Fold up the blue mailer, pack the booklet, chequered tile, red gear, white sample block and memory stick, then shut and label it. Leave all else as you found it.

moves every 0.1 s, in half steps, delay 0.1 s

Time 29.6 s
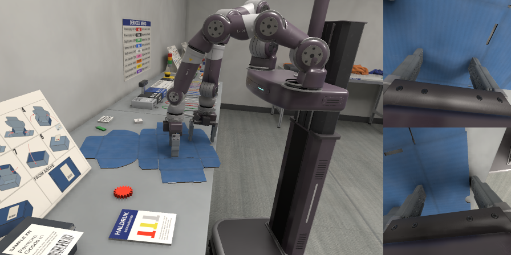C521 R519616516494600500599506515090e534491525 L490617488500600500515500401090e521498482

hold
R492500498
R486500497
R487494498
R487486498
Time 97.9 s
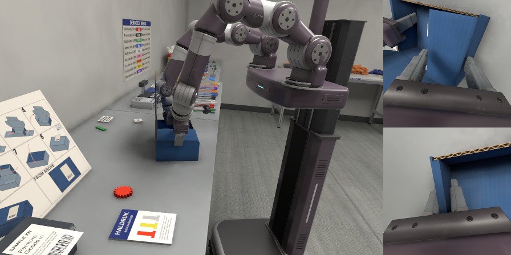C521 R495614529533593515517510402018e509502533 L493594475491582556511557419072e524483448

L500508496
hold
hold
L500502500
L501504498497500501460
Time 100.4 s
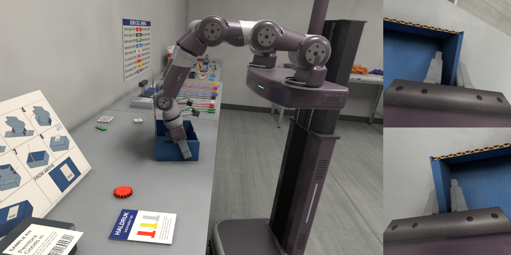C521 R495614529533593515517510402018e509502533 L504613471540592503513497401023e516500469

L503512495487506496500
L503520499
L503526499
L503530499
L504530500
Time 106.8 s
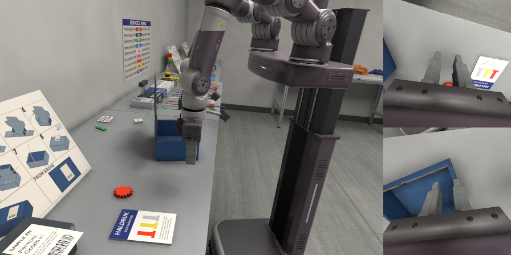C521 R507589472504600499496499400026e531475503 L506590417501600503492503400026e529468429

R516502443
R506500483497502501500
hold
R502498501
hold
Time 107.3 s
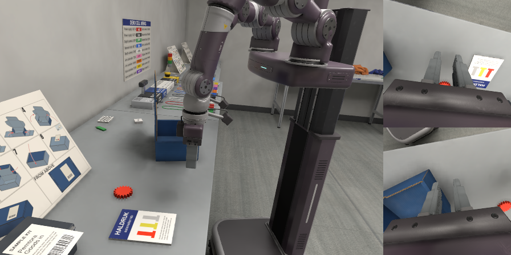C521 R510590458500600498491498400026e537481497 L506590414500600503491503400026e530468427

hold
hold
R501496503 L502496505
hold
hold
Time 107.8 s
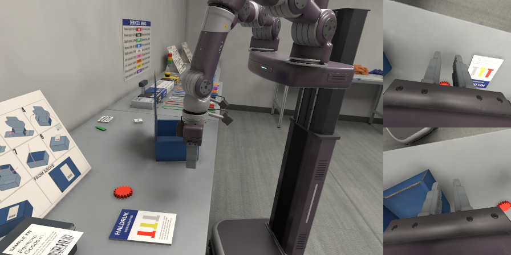C521 R510590458500600498491498400026e537481497 L506590414500600503491503400026e530468428

L502498501
hold
B502502500
B507509501
B515519502
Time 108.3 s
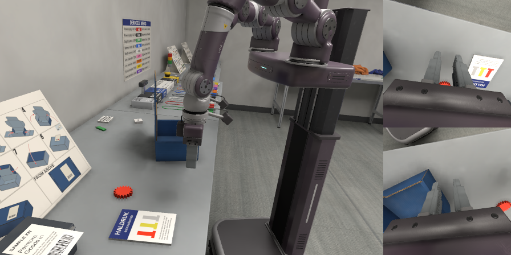C521 R510590458500600498491498400026e536481496 L506590414500600503491503400026e530468427

L497502496500500500500 B523529502
B530537503
B535543503
B538547504
B539548504
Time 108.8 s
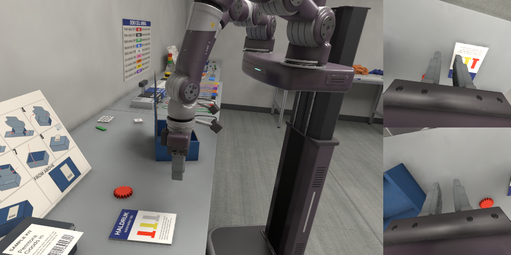C521 R499590438500600498492498400026e525481478 L496590395500600503492503400026e519469408

B538547504
B536545503
B532540503
B527533503
B520524502
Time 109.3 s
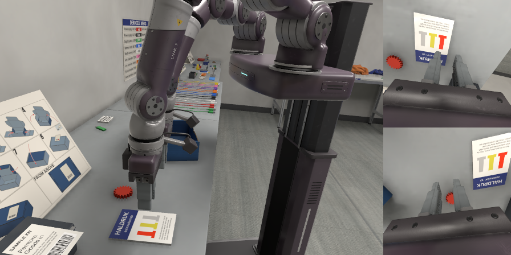C521 R483590409501600498493498400026e509480449 L480590366500600503493503400026e504468380

B512515501
L505494507
hold
hold
hold
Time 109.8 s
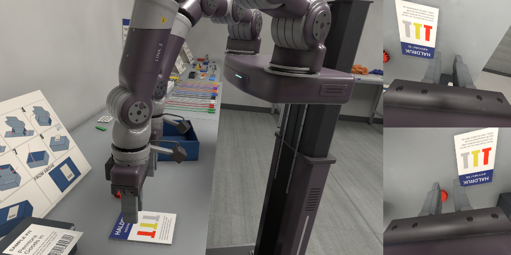C521 R479590402500600498494498400026e504480441 L476590358500600503494503400026e500468372

hold
hold
hold
hold
hold
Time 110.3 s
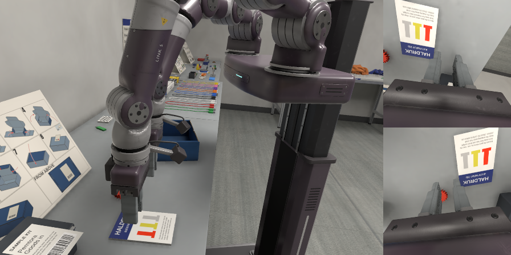C521 R479590401500600498494498400026e504481441 L476590358500600503494503400026e500468372

hold
R504532500 L503534504
R506566501 L505570504
R508578502 L505582504
R507576499 L506580505
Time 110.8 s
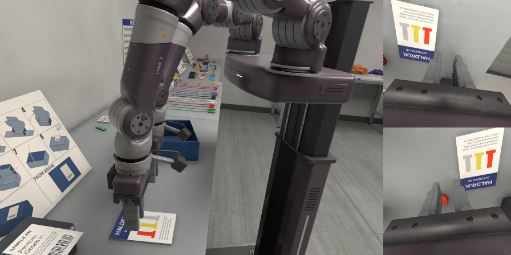C521 R480595402501600498494498400026e504487440 L477595358500600503494503400026e498475371

R507572499 L505572507
R504564500 L505562507
R502546501 L504546506
R502528501 L500528504
R502512501 L501510503
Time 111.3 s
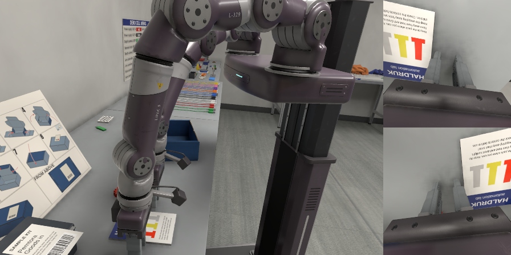C521 R481615401501600498494498400026e506506441 L478616359501600503494503400026e497493370

L501504503
R499502502
hold
R500502500 L501502503
R500500496 L503500508
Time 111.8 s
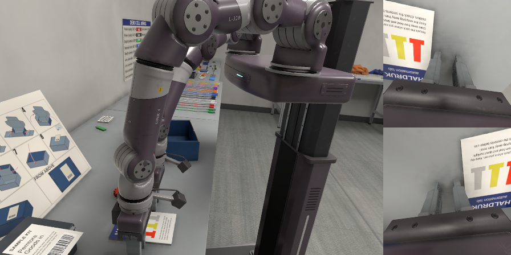C521 R481617401500600498494498400026e506508441 L477618359500600502494502400026e496494371

R500498491 L502496514
R498496486 L503496517
R500496487 L501496516
R502498487 L503496517
R503498486 L506498519
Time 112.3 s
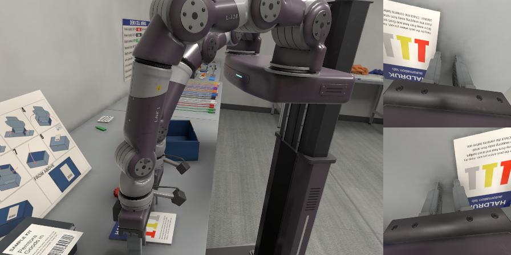C521 R480617398501600498493499400024e507510441 L477617362500600502494502400025e496493372

L506500519
hold
hold
R501476485 L508476515
R500452487 L507454517
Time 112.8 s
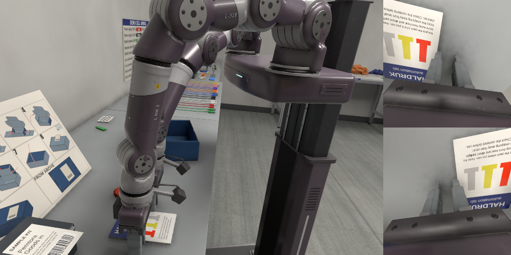C521 R480617398501600500493500400023e507512441 L477617362499600501494501400023e495492373

R501436489 L510446520
R505436498 L516448528
R515442520493496501500 L528454552505496498500
R525448545493494501500 L540460577505494498500
R531452560493494501500 L547464592505494498500
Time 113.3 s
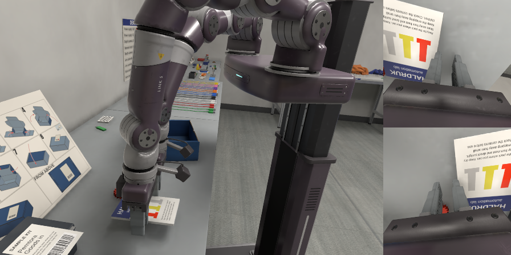C521 R482605402501600500494500400023e506493439 L479604366499600501495501400023e496478375

R534454568495492502500 L552466599506494496500
R536454568495492502500 L553466601506494496500
R537456569495492502500 L555466602506492496500
R535458570496492500500 L554468604508492497500
R532460571494492499500 L551470605507494499500
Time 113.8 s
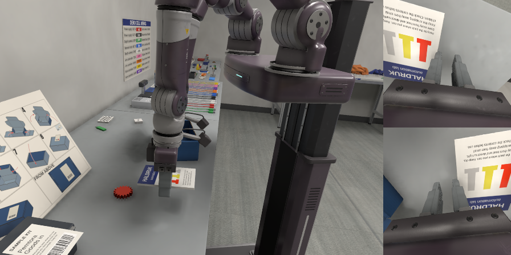C521 R493594425500600500500500400023e506472444 L491594389499600500501500400023e501467392

R525464572493492501500 L544472606507494499500
R515470574495492502500 L533476610508492497500
R505476576497492501500 L524480612510492498500
R499480580496492500500 L514484613509494500500
R492484581496492500500 L504488615509494500500
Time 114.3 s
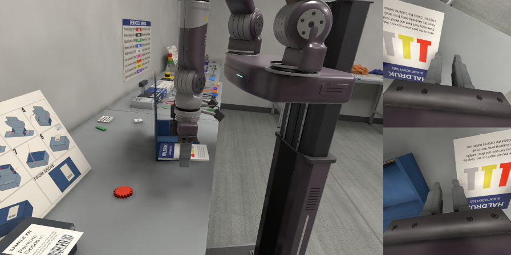C521 R500588448501600500506500400022e506461458 L501588411500600499507499400023e511461414

R488488585496492500500 L498490619509494500500
R483490585496492500500 L492492621508494502500
R484492579496494500500 L491492615508494502500
R491494547 L490492580
L492492540
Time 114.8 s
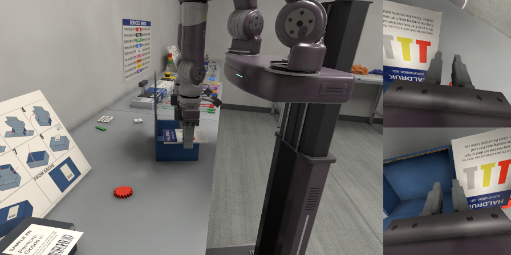C521 R497585477501600499514499401022e506459483 L503587440501600499514498401023e510460438

L490492520
hold
R496496485497500501500
B500499500
B500490500
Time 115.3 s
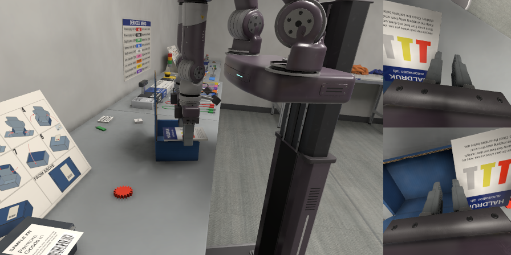C521 R497586479501600500514500401022e505459484 L503587443501600500515499401023e510460440

B500476500
B500462501
B500451501
B500446501
B500447501
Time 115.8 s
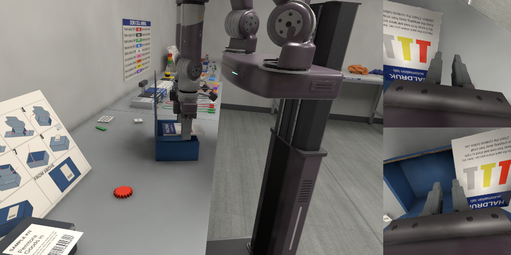C521 R495586494501600500515500401022e503459499 L500587458501600500515500401023e508460455

B499453500
B499464500
B500480500
hold
hold
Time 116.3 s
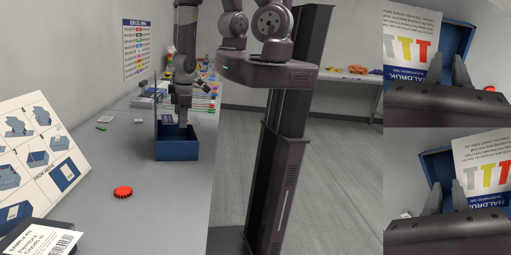C521 R492586517501600499514499401022e499459520 L497587481501600499515499401023e505460476

hold
hold
hold
hold
hold
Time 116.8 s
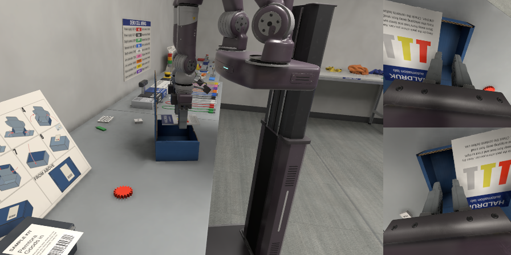C521 R492586516501600500515500401022e499459520 L497587479501600500515500401023e505460476

hold
hold
hold
hold
R494496486 L489496519
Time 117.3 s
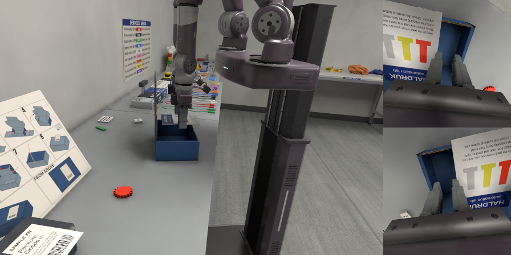C521 R492586516501600500515500401022e499459520 L497587480501600500515500401023e505460476

R478512485493498501500 L477512520507498503500
R463528484493496501500 L464528518
R463538484 L463540517506498501500
R472546484 L469548518506498501500
R485554486 L481554520
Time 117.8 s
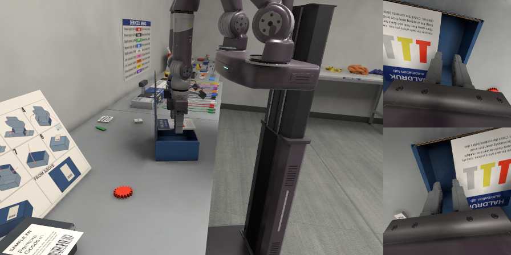C521 R487592516501600499516499401022e496466521 L493594480501600499516499401023e500467477

R495558487495500502500 L490556520
R498558486 L493556519
R498556486 L491554518
R498544486 L491542518
R496530485 L490526520
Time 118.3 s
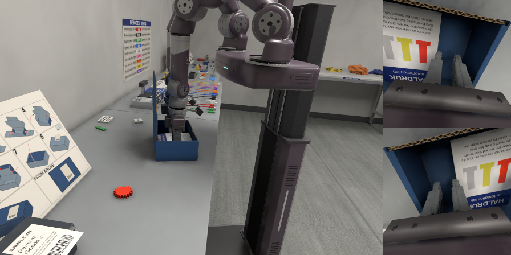C521 R486609516502600499516499401022e494483521 L492611480501600499517499401023e499484477

R496522485 L490518520
R496518485 L490516520
L489508519
R496500485
hold
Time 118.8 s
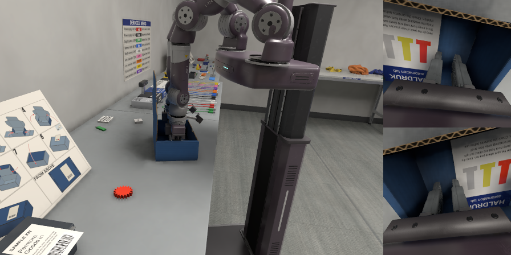C521 R486616516501600499516499401022e495490521 L493617480500600499517499401023e500490477

hold
R493496497 L491498509
R491488505 L492488498
R494454504 L495458497
R497420501 L501428498
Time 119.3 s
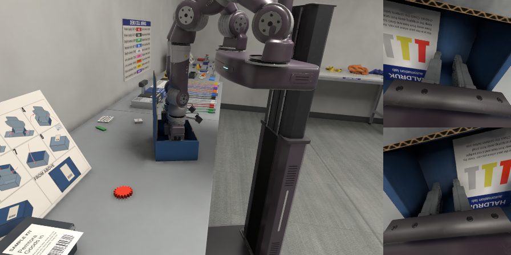C521 R485615517501600498516498401025e496489523 L492616479500600501517501401026e501489475

R502404501 L503412499
R502404505 L504408497
R500424527 L511418487
R499448553500502500500 L519434469
R496472581500504500500e492470558 L534458443
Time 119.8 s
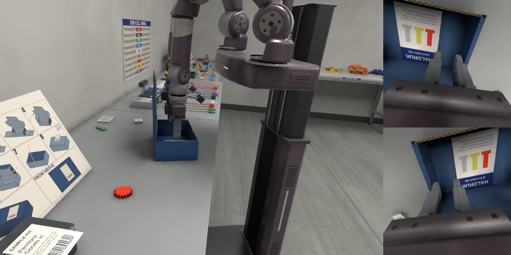C521 R484593519500600496516496401026e499468527 L492594478499600502517503401026e503467473

R497486598502506501500 L549476422
R498494606504506502500 L554484411
R499494608503506504500 L552486416
R497496607503506504500 L534492448
R492496603504506502500
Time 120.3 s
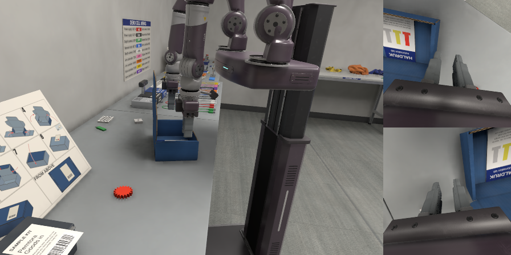C521 R482588545498600495512496401026e501464547 L503586459499600503517504401026e515460455

R480498591504506502500 L504500497
R467500573505506503500
R452500548504506502500
R436500527504506502500
R420502505504506502500
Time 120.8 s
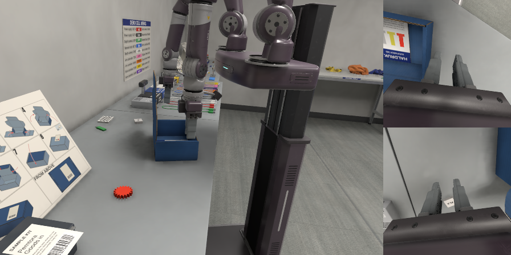C521 R473588566496600496507497400026e499465560 L505586457500600502517502401026e516460454

R407502490503506504500
R401502483
R399502480500504504500
R398502477500506504500
R398502477502506505500
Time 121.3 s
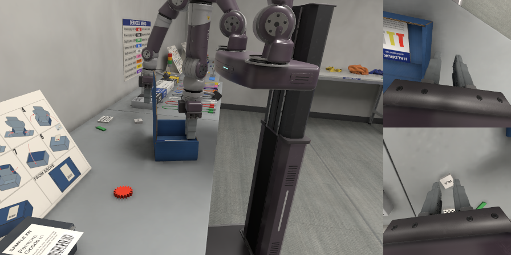C521 R448589564494600498502498400026e487472557 L505586457500600502517502401026e516460454

R398502477502506505500
R396502476500506504500
R396502476500506504500
R405502481500506504500
R444500488
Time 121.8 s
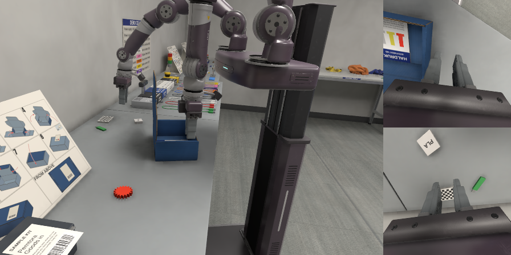C521 R422590558492600500497499400026e475486552 L505586457500600502517502401026e516460454

R483498494
hold
R503496499
hold
hold
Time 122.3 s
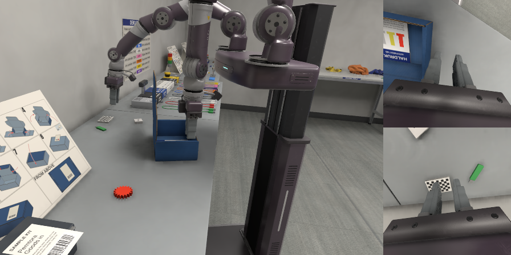C521 R412590556491600500495499400026e472491551 L505586457500600502517502401026e516460454

L501500498
R501498498 L502500496
R501498498
hold
hold
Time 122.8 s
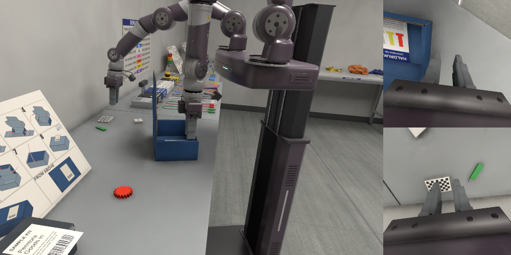C521 R411591556491600500495499400026e472492551 L505586456500600502517502401026e516460454

B503497500
B512488500
B522479500
B527474500
L492500507498500499500 B525476500
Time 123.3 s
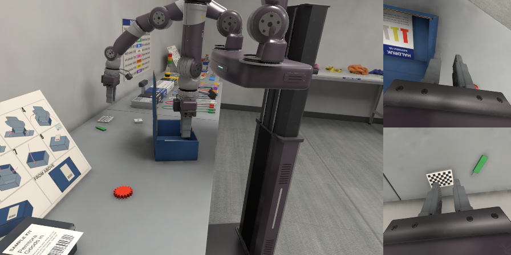C521 R407589559490600500495500400026e466492555 L500586459499600503517503401026e510460458

B516485500
hold
L517496488
R513486491501500503500
hold
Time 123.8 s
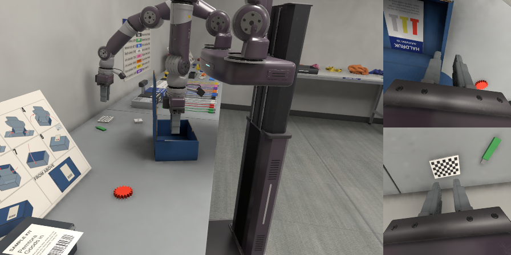C521 R397591566491600500495499400026e458490560 L491586466500600502517502401026e503460463

hold
hold
hold
hold
hold
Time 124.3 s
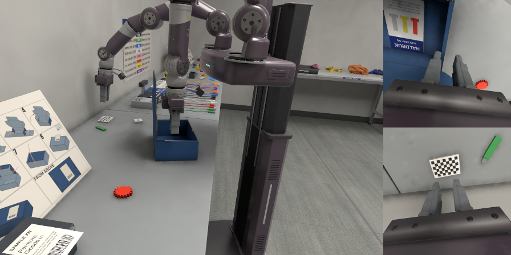C521 R397591566490600499495499400026e458492561 L491586466500600502517502401026e502460464

hold
R500522500500500500540
R498544499500500500540
R500552500500500500540
R501550498502500501528
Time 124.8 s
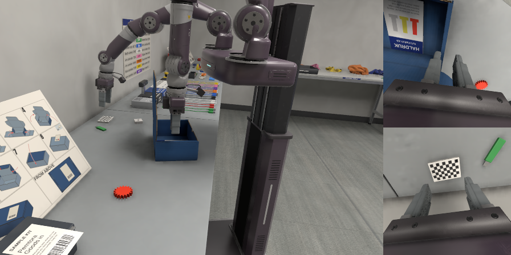C521 R397597566491600499495499400066e458496561 L491586466500600502517502401026e502460463

R503554499
R503560499
R501562498
R501558498
R503536499
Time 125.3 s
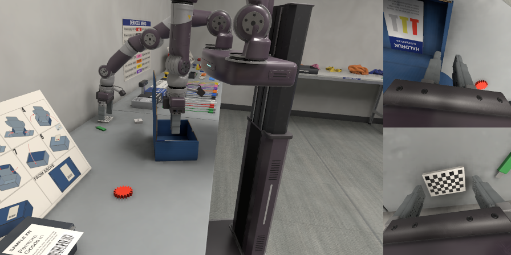C521 R397613565491600500494500400094e458513560 L491586466500600502517502401026e502460463

hold
hold
R503498499
hold
R501498498500500500477 L503500493500500500540
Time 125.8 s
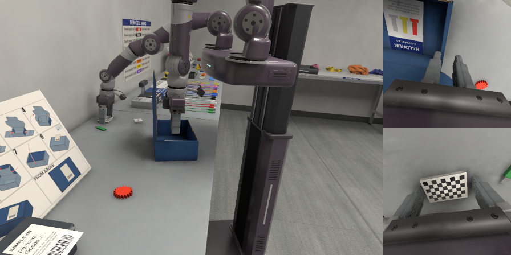C521 R397617565490600500495500400094e459518560 L491586466500600502517502401026e502460463

L514500458500500500540
L526500419500500500540
L532502402500500500518
R503492499 L533502400497500501500
R502462501 L524502405496500500500
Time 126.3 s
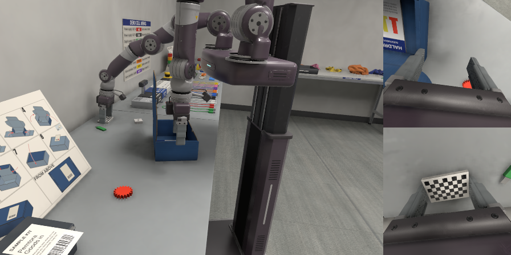C521 R397616565491600500495500400079e459519560 L496587449500600503516503401084e507460452

R505430503 L514502411
R524422505 L496502420
R547430509 L478502431
R569442514 L456502445496500498500
R586452515 L437502456
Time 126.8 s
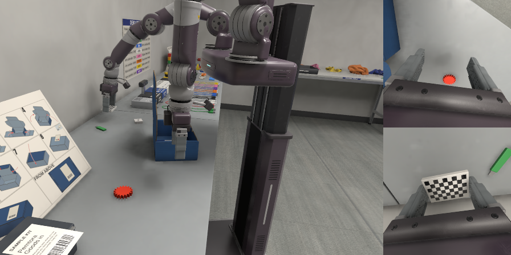C521 R404600567489599500495500400079e459498561 L494587427500600503516503401084e505461434

R583462516 L431504469
R575466514 L431502478
R565470512e534456508 L435500482e461502490
R551476509 L451500487
R540482508 L463498489497502501500
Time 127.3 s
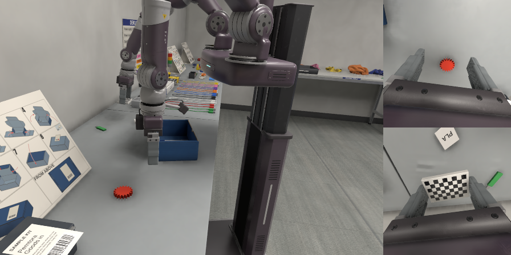C521 R423591571490599500495500400079e468478564 L476588420501600502516502401084e488462425

R532484507 L469498491
R529486505 L472500493499500502500
R530486506 L472500493
R530486506 L469500490
R522490504 L447500485
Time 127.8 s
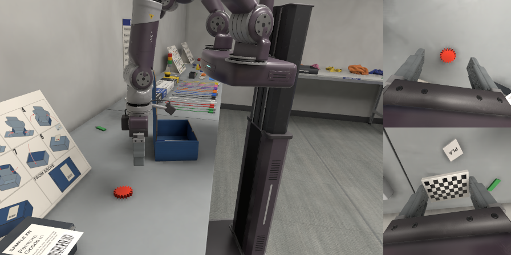C521 R431587572490600500495500400079e473472565 L467589418500600501516501401084e484463426

L421502479
L408504475498500499500
L403504475
L403502475
L408500475
